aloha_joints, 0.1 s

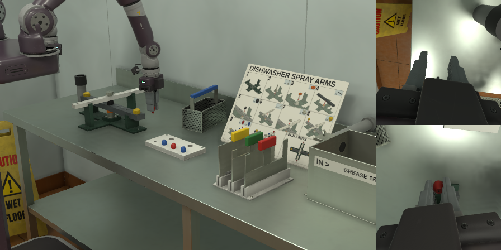R joints 17 43 37 80 -2 20 59, 437 -309 884, -1 -1 -100, -97 -26 1, 17. L joints 23 35 27 103 1 15 -23, 386 327 939, 0 0 -100, 0 -100 0, 38. Torso joints 820. Base. Camera -827 -1891 1494, 64 70 -32, 73 -68 -2
[0.403, 0.615, 0.474, 1.794, 0.009, 0.253, -0.408, 0.40, 0.304, 0.753, 0.648, 1.398, -0.037, 0.343, 1.037, 0.18, 0.820, 0.000, 0.000, 0.000]

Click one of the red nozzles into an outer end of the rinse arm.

[0.404, 0.615, 0.474, 1.794, 0.012, 0.254, -0.412, 0.40, 0.185, 0.762, 0.615, 1.366, -0.009, 0.398, 1.130, 0.00, 0.820, 0.000, 0.000, 0.000]
